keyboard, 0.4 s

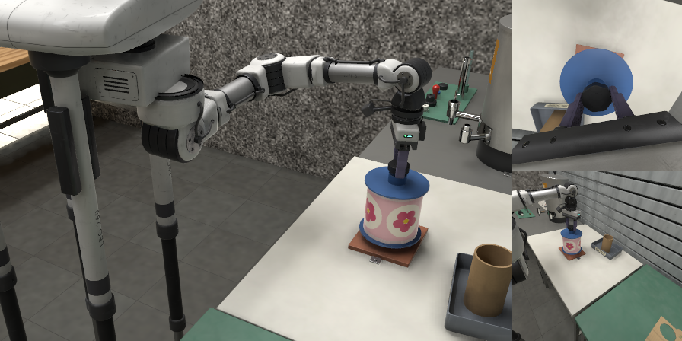R 334 660 1194, 0 100 0, 10 0 99, 46. Base. Camera 867, 0 49 87, 100 0 0

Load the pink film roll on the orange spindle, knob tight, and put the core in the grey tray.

> z20
